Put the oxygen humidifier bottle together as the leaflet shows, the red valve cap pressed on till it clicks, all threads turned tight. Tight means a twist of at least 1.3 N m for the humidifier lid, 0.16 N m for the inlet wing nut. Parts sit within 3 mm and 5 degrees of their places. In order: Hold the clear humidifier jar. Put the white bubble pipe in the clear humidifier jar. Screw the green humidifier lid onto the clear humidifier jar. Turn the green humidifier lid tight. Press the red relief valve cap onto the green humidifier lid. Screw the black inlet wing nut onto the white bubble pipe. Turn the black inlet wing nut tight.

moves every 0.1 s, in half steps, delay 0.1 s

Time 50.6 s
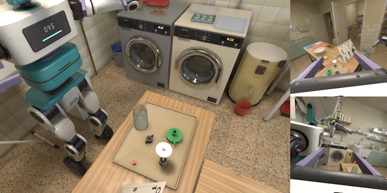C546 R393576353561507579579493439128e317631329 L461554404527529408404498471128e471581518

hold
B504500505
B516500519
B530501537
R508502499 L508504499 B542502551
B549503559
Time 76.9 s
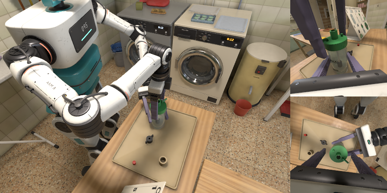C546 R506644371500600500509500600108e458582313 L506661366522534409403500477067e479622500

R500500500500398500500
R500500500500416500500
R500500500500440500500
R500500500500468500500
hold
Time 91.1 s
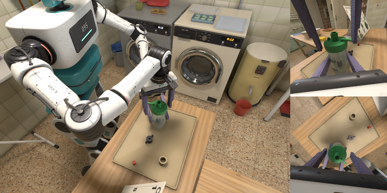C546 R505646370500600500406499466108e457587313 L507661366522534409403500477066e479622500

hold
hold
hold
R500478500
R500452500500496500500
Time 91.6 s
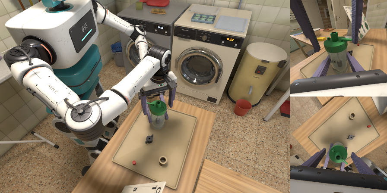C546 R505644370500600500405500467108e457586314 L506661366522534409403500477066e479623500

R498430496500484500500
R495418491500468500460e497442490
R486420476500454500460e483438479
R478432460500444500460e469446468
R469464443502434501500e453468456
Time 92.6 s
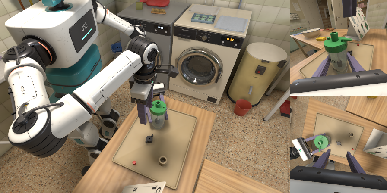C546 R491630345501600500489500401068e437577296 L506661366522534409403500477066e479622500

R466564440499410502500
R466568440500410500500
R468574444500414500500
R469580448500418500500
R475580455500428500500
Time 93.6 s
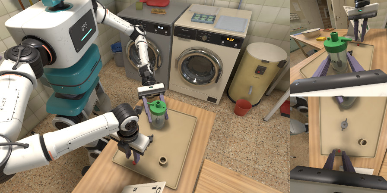C546 R479665323500600500588500452028e414586288 L506661366522534409403500477066e479622500

hold
hold
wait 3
R502518497
R503536492
R502538494
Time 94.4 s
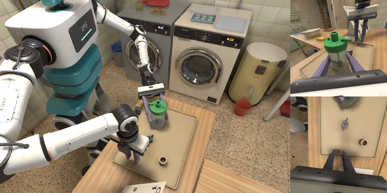C546 R479668323500600500588500452028e415587288 L506661366522534409403500477066e479622500

R501532498
R500518500
hold
hold
R500500500500500500472
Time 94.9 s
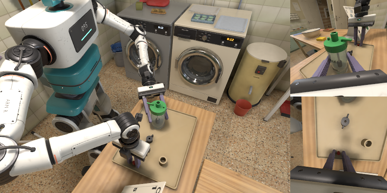C546 R480673322500600500588500452028e415588288 L506661366522534409403500477066e479622500

hold
hold
hold
hold
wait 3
R502476501500496500500
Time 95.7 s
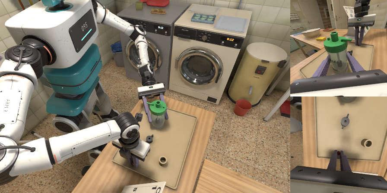C546 R480673322500600500588500452013e415588288 L506661366522534409403500477066e479622500

R503450505500488500500
R512430517500472500500
R524420531500454500500
R534418544500438500500
R538424552500428503500e563480516
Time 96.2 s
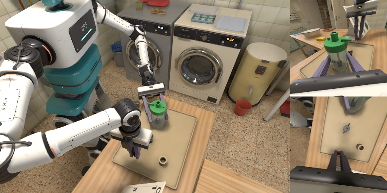C546 R482659326501600500596499472013e417585288 L506661366522534409403500477066e479622500

R540430559500422503500
R545434563500418500500
R548440568500416500500
R550446572500418500500
R553454575501420498500
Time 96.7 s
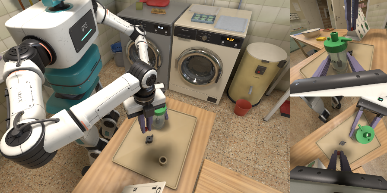C546 R495638345499600500585500553013e441579298 L506661366522534409403500477066e479623500

R553462575501424498500
R553476575500434500500
R553490572500446500500
R541506555500464497500
R526512535500480497500
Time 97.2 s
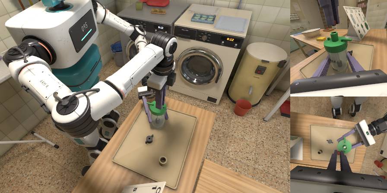C546 R508631364499600500541501591013e457577312 L506661366522534409403500477066e479623500

R510510516501492498500
R502504504501498498500
hold
hold
hold
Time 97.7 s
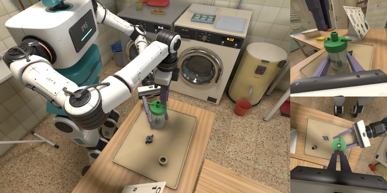C546 R511632369500600500532500595013e460578316 L506661366522534409403500477066e479622500

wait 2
R500516497
R498532496
R498530499
R500518500
R500514500
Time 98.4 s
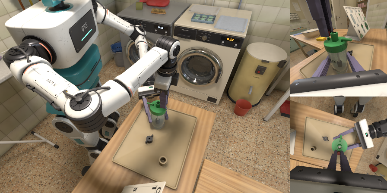C546 R511637369500600500532500595013e459580315 L506661366522534409403500477066e479622500

R500514500
R500514500
R500512500
R497512500
hold
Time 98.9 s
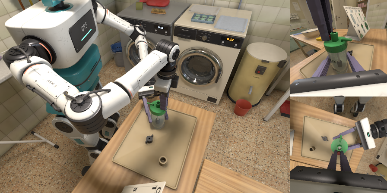C546 R511640369501600500532500595013e459581315 L506661366522534409403500477066e479622500

hold
R500508500
R500504500
R500500500
R500496500
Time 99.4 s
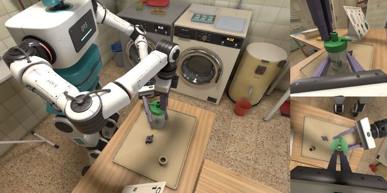C546 R512640369500600500532500595013e459581315 L506661366522534409403500477066e479622500

hold
R500496500
hold
hold
R500498500500500500515
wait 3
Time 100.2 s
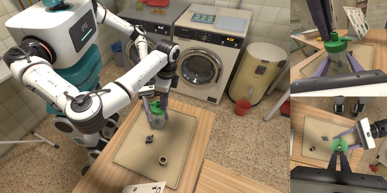C546 R511640369500600500532500595013e459581315 L506661366522534408403500477066e479623500

hold
hold
R500500500
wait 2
R500476500
R497452498500504500526
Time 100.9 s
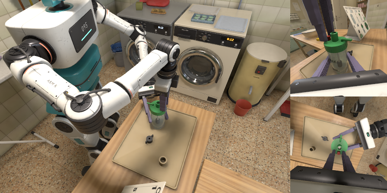C546 R511639369500600500532500595028e459580315 L506661366522534409403500477066e479622500

R488444486500518500500e491468488
R475452470500536500500
R461480452500558500500
R450512441500574503500
R452542445500584503500
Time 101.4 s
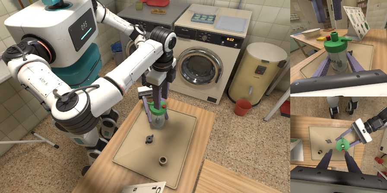C546 R506628362501600500557500582054e454575309 L506661366522534409403500477066e479622500

R460564454500590500500
R472580465500592500500
R478588476500592500500
R485594483500586500500
R491592488500574500500
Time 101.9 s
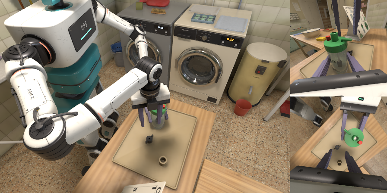C546 R496646350500600500599500511054e442584299 L506661366522534409403500477066e479622500

R495574493500552500500
R497550498500532500500e497516500
R500524500500514500500e501500498
hold
R500498500
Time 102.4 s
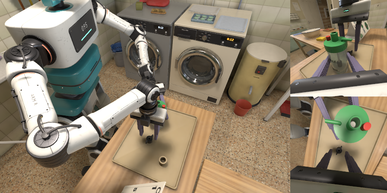C546 R495664349500600500595500468054e440590298 L506661366522534409403500477066e479623500

hold
hold
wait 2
R500520500
R500540500
R500544503
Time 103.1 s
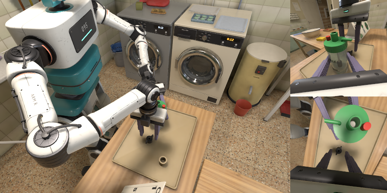C546 R495665348500600500595500468054e440590299 L506661366522534409403500477066e479623500

R502536501
R500520500
hold
hold
R500500500500500500460
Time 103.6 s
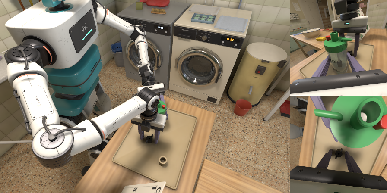C546 R495673349500600500595500468054e440593299 L506661366522534409403500477066e479623500

R500500500500500500460
R500500500500500500460
hold
R500500500500500500460
R500500500500500500490
R500500500500500500490
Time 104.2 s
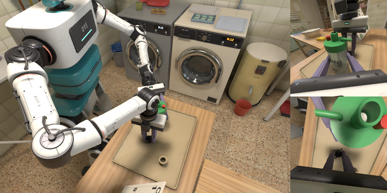C546 R495673349500600500595500468028e440593299 L506661366522534409403500477066e479623500

R500500500500500500490
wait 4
R500474500
R502446501500496500500
R502420504500488500500
R503406510500480500500
R506398515500474500500
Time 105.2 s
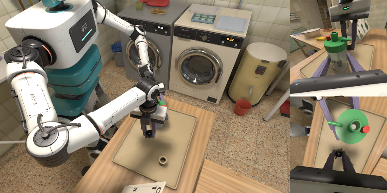C546 R496656350501600500597499476028e440587298 L506661366522534409403500477066e479623500

R510398523500470503500
R517402536500470503500
R524412547499472502500
R530436562500474500500
R533462569500478500500
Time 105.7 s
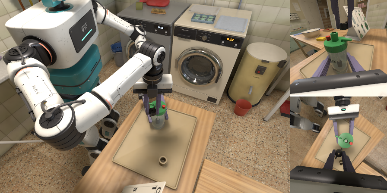C546 R500633359500600500600500502028e448579304 L506661366522534409403500477066e479623500

R528490558500486500500
R519508540500492500500
R510510520
hold
R500502500501500498500
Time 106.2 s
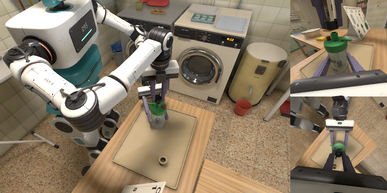C546 R505631371499600500599501511028e458577314 L506661366522534409403500477066e479623500

hold
hold
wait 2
R501510498500502500500
R501520498
R498522499500502500500
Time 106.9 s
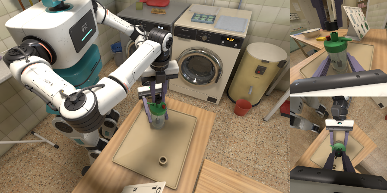C546 R505633371500600500599500511028e458579313 L506661366522534409403500477066e479623500

R500516500
R500508500
hold
hold
R500506500500528500500
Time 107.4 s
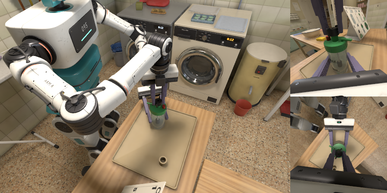C546 R505635371500600500599500510028e458579313 L506661366522534409403500477066e479622500

R500506500500556500500
R500506500500580500500
R498504499500596500500e500496500
R498504499500604500500
R498504499500606500500
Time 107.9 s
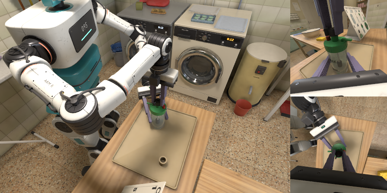C546 R505635371500600500578500438028e458579313 L506661366522534409403500477066e479622500

R500504500499606502500
R500504500499604502500
R498504499500604500500
R498504499500606500500
R498504499499606502500
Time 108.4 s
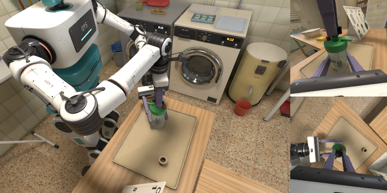C546 R505635370501600500490500401028e458580313 L506661366522535409403500477066e479622500

R498504499499606502500
R498502499500606500500
R497502500500606500500e502494501
R497502500500604503500
R499502502500604503500
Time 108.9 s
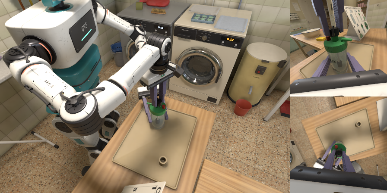C546 R505635371500600500410500456028e458579313 L506661366522534409403500477066e479623500

R500502500500604500500
R499502502500600500500
R498502499502582501500
R500502500500558503533
R500502500499532502500
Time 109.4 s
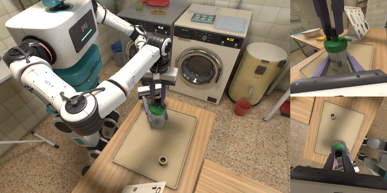C546 R505635371500600500405500532028e458580313 L506661366522534409403500477066e479623500

hold
hold
hold
hold
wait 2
R500500500500472500500
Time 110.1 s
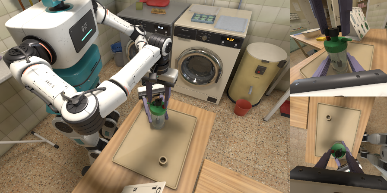C546 R505636371500600500408500540061e458580314 L506661366522534409403500477066e479623500

R500500500500442500500
R500500500500418500500
R500498500500402500500
R500498500500394500500
R500500500502392501500
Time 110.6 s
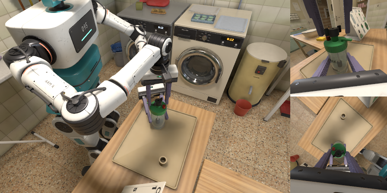C546 R505636371500600500402500482061e458580314 L506661366522534409403500477066e479623500

R500500500502392501500
R500500500501394498500
R500500500501394498500
R500500500500392500500
R500500500500392500500e500494500
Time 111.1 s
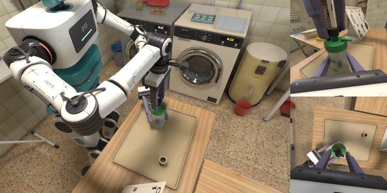C546 R505635371500600500465500406061e458580313 L506661366522534409403500477066e479623500

R500500500500394500500
R500500500500394500500
R500500500500392500500
R500500500500392500500
R500500500500394500500
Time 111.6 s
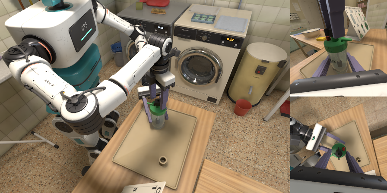C546 R505635371500600500571500429061e458579313 L506661366522534409403500477066e479622500

R500500500500394500500
R500500500500392500500
R501500498500392500500
R500500500502394501500
R500500500502394501500
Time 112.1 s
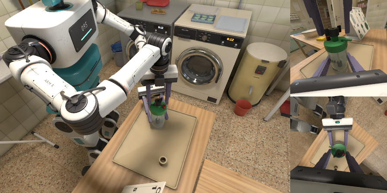C546 R505635371500600500599500514061e458579313 L506661366522534409403500477066e479622500

R500500500500392500500
R500500500500392500500
R500498500500392500500
R500498500500394500500
R500500500500394500500
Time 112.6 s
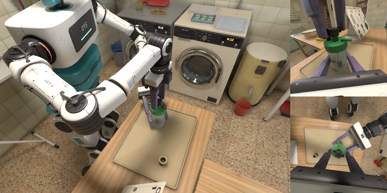C546 R505635371500600500538500592061e458579313 L506661366522534409403500477066e479622500

R502500501500392500500
R502500501500396500500e502494501
R500500500498416499500
R501500498498440499500
R500500500500468500500
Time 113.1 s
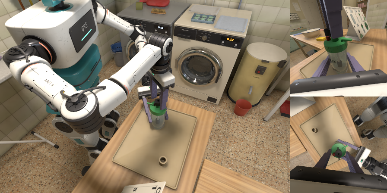C546 R505635371500600500446500584061e458579313 L506661366522534409403500477066e479622500

R500500500
hold
R500500500500500500460
R500500500500500500460
R500500500500500500460
hold
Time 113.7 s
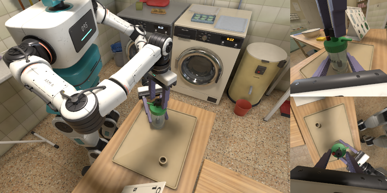C546 R505635371500600500435500576046e458579314 L506661366522534409403500477066e479622500

R500500500500500500460
R500500500500500500472
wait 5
R500500500500528500500
R500500500500558500500
R500500500500582500500
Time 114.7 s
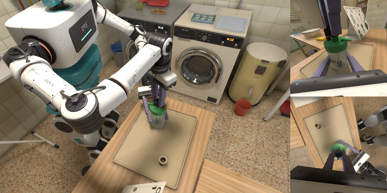C546 R505635371500600500447500585028e458579313 L506661366522534409403500477066e479622500

R500500500500600500500
R500500500500606500500
R500500500500606500500
R500500500500606500500
R500500500500608500500
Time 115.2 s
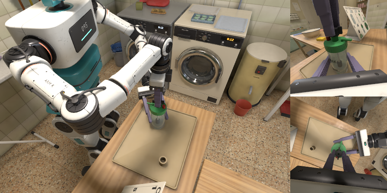C546 R505635371500600500529500596028e458579314 L506661366521534408403500477066e479622500

R500500500500608500500e500496500
R500500500500608500500
R500500500500608500500
R500500500500606500500
R500500500500606500500
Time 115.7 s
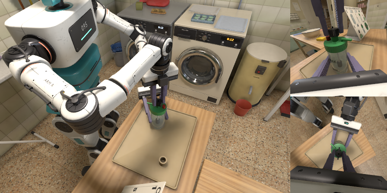C546 R505635371500600500597500524028e458579313 L506661366521534409403500477066e479622500

R499500502500608500500
R499500502500608500500
R500500500500606500500e500498500
R500500500500606500500
R500502500500608500500
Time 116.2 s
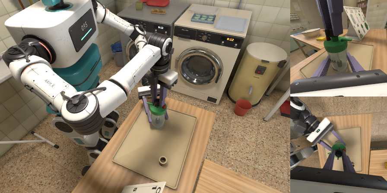C546 R505636371500600500571500429028e458579314 L506661366521534409403500477066e479622500

R500502500500608500500
R500502500500608500500
R500502500500608500500e500498500
R500502500500606500500
R500502500500606500500
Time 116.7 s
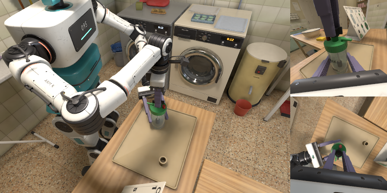C546 R505636371500600500475500403028e458580314 L506661366521534409403500477066e479622500

R500502500500608500500
R502502501500608500500
R502502501500608500500
R500502500500608500500
R500502500500602500500e498494496
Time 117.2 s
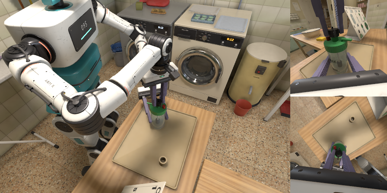C546 R505636371500600500404500472028e458580314 L506661366521534409403500477066e479622500

R500502500500584500500
R500502500500560500532
R500502500500532500500
hold
hold
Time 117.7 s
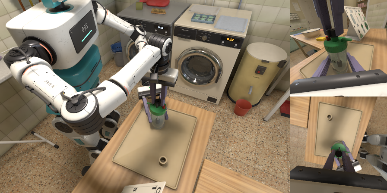C546 R505636371500600500408500538029e458580313 L506661366522534409403500477066e479623500

R502498501500500500500
R500498500
hold
hold
hold
R500500500500472500500
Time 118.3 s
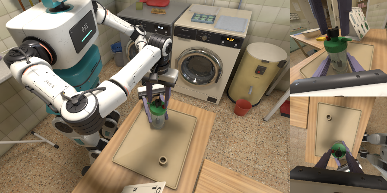C546 R505636371500600500408500539060e458580313 L506661366522534409403500477066e479623500

R500500500500442500500
R500500500500420500500
R500500500500402500500
R500500500500396500500
R500500500500394500500
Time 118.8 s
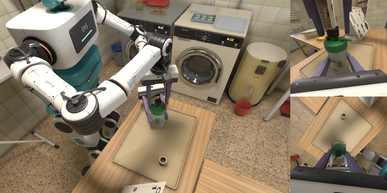C546 R505636371500600500402500481060e458580313 L506661366522534409403500477066e479623500

R500500500500394500500
R500500500500394500500
R500500500500394500500
R500500500500394500500
R500500500500394500500
